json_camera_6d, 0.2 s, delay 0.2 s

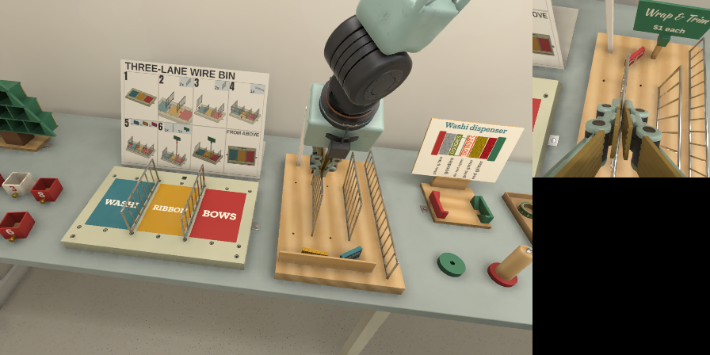R 128 -25 711, 0 38 93, 99 11 -4, 2. Camera 603, 6 -73 -68
{"arm": {"position": [0.128, -0.025, 0.711], "rotation": [0.121, -0.920, 0.374, 0.993, 0.113, -0.041], "gripper": 0.002}}

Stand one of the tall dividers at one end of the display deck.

{"arm": {"position": [0.100, -0.070, 0.670], "rotation": [0.121, -0.919, 0.376, 0.993, 0.114, -0.041], "gripper": 0.000}}
